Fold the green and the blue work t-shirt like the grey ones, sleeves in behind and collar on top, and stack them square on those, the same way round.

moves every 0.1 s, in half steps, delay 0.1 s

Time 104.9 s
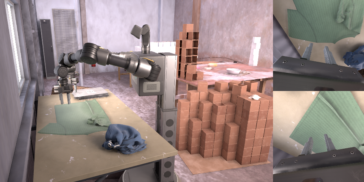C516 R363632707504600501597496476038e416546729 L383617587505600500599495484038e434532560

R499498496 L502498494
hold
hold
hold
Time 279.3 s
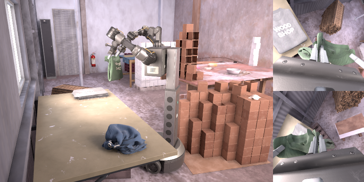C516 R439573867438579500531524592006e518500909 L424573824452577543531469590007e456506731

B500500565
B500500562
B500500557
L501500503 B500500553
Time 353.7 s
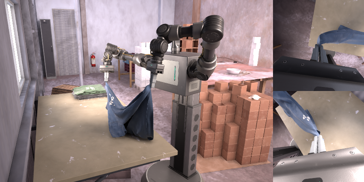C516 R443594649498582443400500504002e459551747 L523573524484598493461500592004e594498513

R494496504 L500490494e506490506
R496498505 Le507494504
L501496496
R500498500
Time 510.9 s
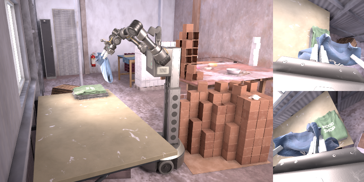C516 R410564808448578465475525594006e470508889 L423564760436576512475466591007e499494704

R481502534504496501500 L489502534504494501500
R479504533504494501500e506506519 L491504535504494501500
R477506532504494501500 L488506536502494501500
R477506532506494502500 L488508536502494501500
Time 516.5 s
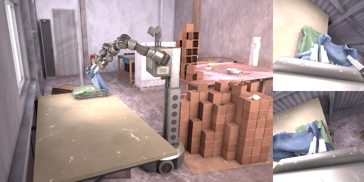C516 R377601823438574475466503594006e457532888 L394602776425566506469457585007e475524727

R478514491503500505500 L480516491499498504500
R487510496 L487510494e491522497
R496502499 Le496510492
L503498499502500501500
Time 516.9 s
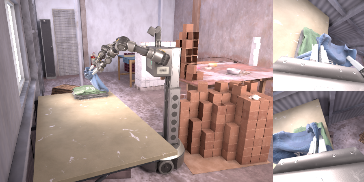C516 R374604822436573475466502594006e455533886 L391604775424565505469457585007e474527727

L502498501
R502498501500500500500
hold
R494504498 L494504498
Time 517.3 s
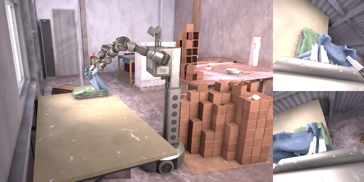C516 R374604822436573475465502594006e455533886 L391604775424565506469457584007e474528727

R485512495501500503500 L487510494499498502500
R478516491503498505500 L480516491
R474518489503498505500 L476518490499498504500e489532494
R474520489503500505500 L476520490501496504500e488538492
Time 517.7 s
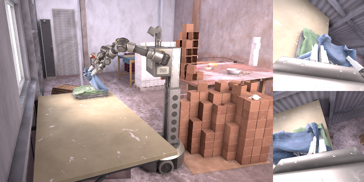C516 R370607820435571475464500593006e453536883 L387607774423564504469457584007e472532727

R476520490502500507500 L478522489501496504500
R478520491502498507500 L480522491500496506500
R477520492502498507500 L479520493500496506500
R475522492502498507500 L477522492500496506500
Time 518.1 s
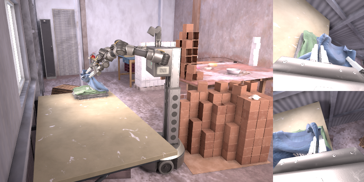C516 R364612818432569475464497593006e451541879 L382612772421561502467455583007e471539727

R476524490504498508500 L478524491500496506500e491542497
R476522490503500509500 L478522491500496506500e492544493
R476522490501500509500 L478524489500496506500e496534501
R477522488502498507500 L478522491500496506500e497528508
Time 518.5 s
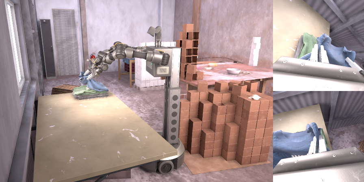C516 R359617816428565476463494593006e449546874 L377618770418557499467454582007e469547727

R475522492504498508500 L479522493501496504500e498530506
R477522492504498508500 L479522493501496504500e496540501
R480522491504498508500 L482524492500496506500e498540499
R480522491504498508500 L482524490502496507500e497534503
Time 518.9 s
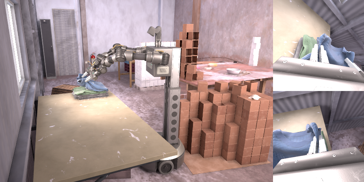C516 R354622814425562476462490592006e447552870 L373623768416555497466453581007e468555728

R482522492503498509500e496536488 L484522492502496507500e498530506
R482522492501500509500e497540491 L485524495502496507500e497534508
R483524494502500507500 L483522494500496506500e497540501
R482524492504498508500 L482522492500496506500
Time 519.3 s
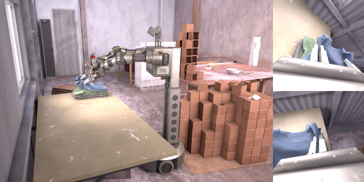C516 R349627812422558476462486591006e446559866 L369628767414550495466450580007e468563729

R480524489504498508500 L483524488502496507500
R482522492504498508500 L485524493502498507500
R487522496502498507500 L487522496501498504500
R489520496502500507500 L489522496501498504500e503536509
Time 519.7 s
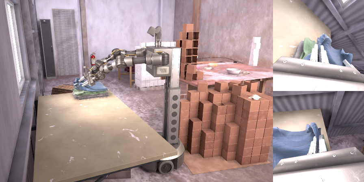C516 R346632810420555476461482590006e446565862 L365634765412547493466448579007e469570732

R489522494502500507500 L487522496500496506500e508536509
R486520491502498507500 L488522492e504540512
R487522494500498506500 L487522494501498504500e506536513
R491516497501500504500 L491518495501498504500e504530512
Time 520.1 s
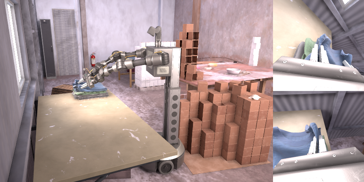C516 R343637809417551476461480590006e446571858 L362638763411544491466447578007e470578734

R496508499
hold
hold
R500500500
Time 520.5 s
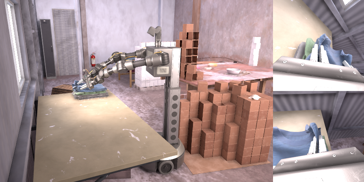C516 R342638809417551476462479590006e446573856 L362639763410543491467447578007e470579735

L498500499
hold
hold
hold
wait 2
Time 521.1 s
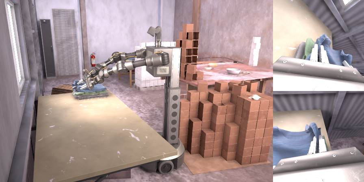C516 R342638809417551476462479590006e446573856 L362640763410543491467447578007e470580735

hold
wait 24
R497502503500498500508 L501504496498500499507
R493504508499498502516 L503508491496500499515
R494504513 L504508489495500496500
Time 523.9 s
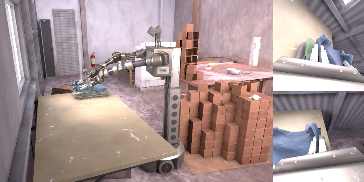C516 R342639810417550476461479590017e446574856 L362640762411544491466448579012e470580734

R496500513500500500511 L504504487495500496516
R495496515 L507502485494500498500
R492494518 L508500482492500497500
R491496520 L509498480492500497500
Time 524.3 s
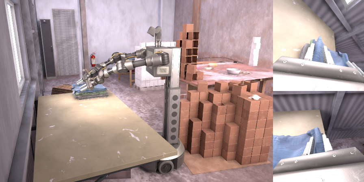C516 R340638813417550476461479590028e447574858 L363641759412545489465453581028e470578732

R491498522 L509498478
R490498524 L510498476496500499500
R490498524 L511496474495500496500
R492494525 L512494477
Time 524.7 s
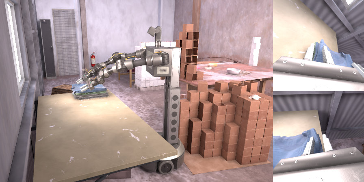C516 R338638818417550475461479590028e447575859 L366641754412546487465456583028e469575726

R492490525 L510490476496500499500
R491480520 L509480480496500499500
R492470518500500500503 L508470482496500499500
R501460515501500498500 L512460489499500497500
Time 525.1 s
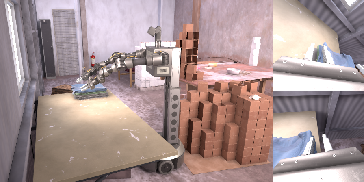C516 R336634823417550476461479590028e447572862 L368637750413547486464459584028e469571720

R508454513502502494504 L515456494500502494504
R511450512502502494500 L517454499503504492500
R513454511503502492500 L519456500503502492506
R521458513501502490500 L523458506503502492500
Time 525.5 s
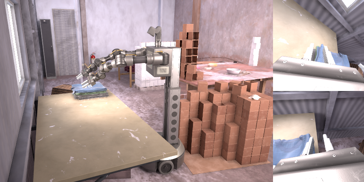C516 R338624826419554477461480590032e446562867 L371627749415551488464460584034e469562714

R529460514500502487504 L528460509501504490500e503456484
R532462517500502487500 L534460513501506490500e503456484
R533460515498500487500 L533460515503504491504e507460485
R533460515498502487500 L534462513502504488500
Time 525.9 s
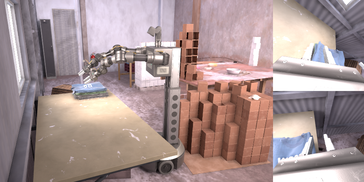C516 R345616829424561478460484590036e448552875 L378618752418557491464461585038e470553710

R533460515498502487504 L534462513502504488500
R533464515498502487500 L534462513502504488500
R534462518498502487500 L534462513502504488504
R539462517497500484500 L539462515502504488500
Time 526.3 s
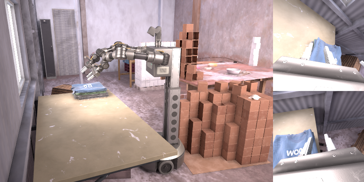C516 R352607833430568478461489591040e451543881 L385610755423564495463463585042e471545708

R541462522496500482505 L546460515504504489503
R546462521496500482500 L547462518504506489500
R546464521496500482500 L547462518502506486500
R546464521496500482500 L547462516502504486500
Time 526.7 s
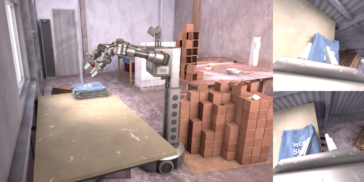C516 R362599837440576476460497592045e455535887 L396601758429571500463464586045e473538706

R545464523495500484505 L547462516502504486505
R545462523493500483500 L547460518502506486500e513460500
R542464520495500484500 L545464517502504488500e513462500
R525478513497500489500 L528478511503502492500
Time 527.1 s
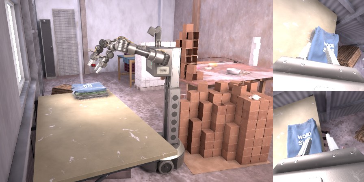C516 R371591842449582472460506592050e460529893 L406593762436577503463466586050e475530706

R509492503
L499502497
hold
hold
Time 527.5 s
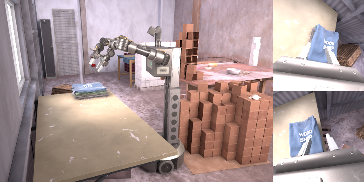C516 R372590843451583472460507592050e460528893 L407592762438578504463466586050e476529706

R502500501
L501498503
R502500501
L500500500
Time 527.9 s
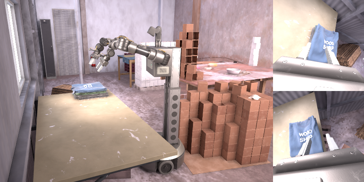C516 R372590843451583472460507592050e460528893 L407592763437578504463466586050e476529706

hold
hold
R530496512501502498512 L527496501498504499511e508482496
R559492526499504497523 L555492499495506496523e517460493
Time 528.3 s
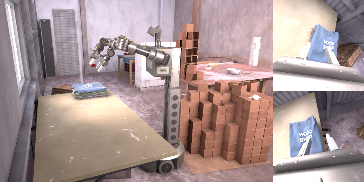C516 R375590844451583473461507592050e462528896 L409592763438578504464466587050e476527705

R573488533497506497500 L568488499495506496500e523452495
R575486533497506495525 L569488502496506494528e526448498
R572490530499504496500 L566490499496506494500e522456497
R567492526499504496506 L562492497496506494506e518466497
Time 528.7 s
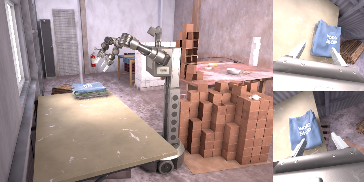C516 R391588851452584473465509593085e471526909 L424589763440580504467471590085e481517704

R565498521499504497500 L558498496495506496500e519468500
R566502517498504499507 L558502498496504499506e521464507
R565504515496504499500 L557502500497502501500e518468508
R564504517496504501506 L557504500497502501506e513476506
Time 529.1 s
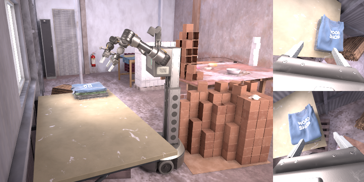C516 R405588855452584474468511594098e479528919 L436589762441581504469473591097e486510705

R563504514497504501500 L556506497496504501500e512480508
R561506514498504499506 L554504497496504501507e516472514
R561504514498502499500 L554504497e518470516
R559504513497502501500 L553502499498502499500
